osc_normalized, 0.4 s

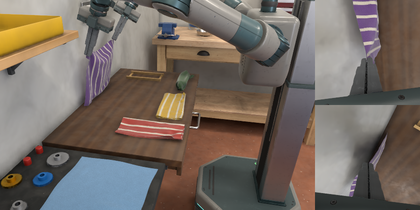R 758 -35 1057, 37 43 -82, -85 -20 -49, 1. L 760 263 1058, 37 -7 -93, -93 -1 -37, 2. Base. Camera 279 1210 1333, 18 -88 -45, -98 -20 1

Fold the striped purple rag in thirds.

[-0.196, 0.004, -0.207, -0.052, 0.007, 0.024, 1.00, -0.197, 0.001, -0.209, -0.001, -0.009, 0.001, 0.99, 0.000, 0.000, 0.000]
